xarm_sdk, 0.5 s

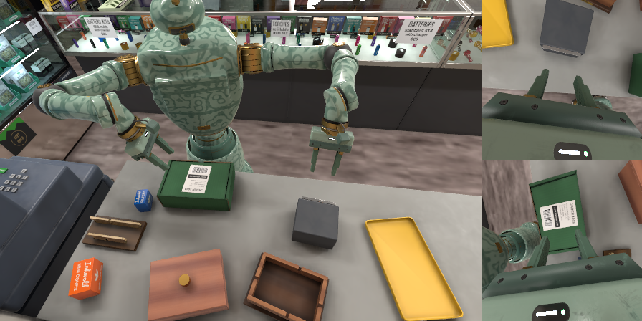R 536 -62 1034, 4 42 -91, 99 -15 -3, 50. L 597 400 986, 39 -15 -91, -35 -94 0, 49. Base. Camera 1032 159 1601, -63 0 -78, 7 100 -6
right.set_servo_cartesian([536.2, -62.4, 1033.7, -177.9, -24.9, 80.2])
right.set_gripper_position(385)
left.set_servo_cartesian([597.2, 400.1, 986.0, 179.8, -24.7, -20.4])
left.set_gripper_position(381)
base.move(0.0, 0.0, 0.0)

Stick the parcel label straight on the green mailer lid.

right.set_servo_cartesian([536.2, -62.3, 1033.7, -177.9, -24.9, 80.3])
left.set_servo_cartesian([596.2, 400.4, 989.6, 179.6, -24.5, -20.4])
base.move(0.1, 0.0, 0.0)
